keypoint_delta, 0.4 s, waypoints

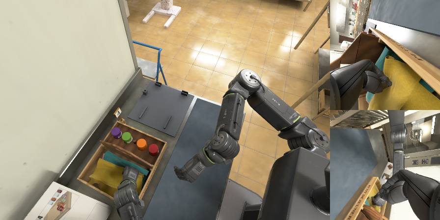R 39 665 139, -53 81 25, -47 -4 -88, 0, tips 12 37 103, 18 44 105, 3 41 105, -10 42 103, -23 43 92. L -196 834 150, -48 88 7, -36 -12 -92, 0, tips 11 -40 103, 19 -36 103, 3 -41 106, -10 -38 102, -23 -39 92. Base. Camera 857, -3 85 52, 100 3 0

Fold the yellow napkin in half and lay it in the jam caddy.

R500500500502500504497500496t501503499i500498499m500499499r500500500l500500500 L502501505499500497502500506t503487494i498505498m502506497r500500500l500500500 B500500500
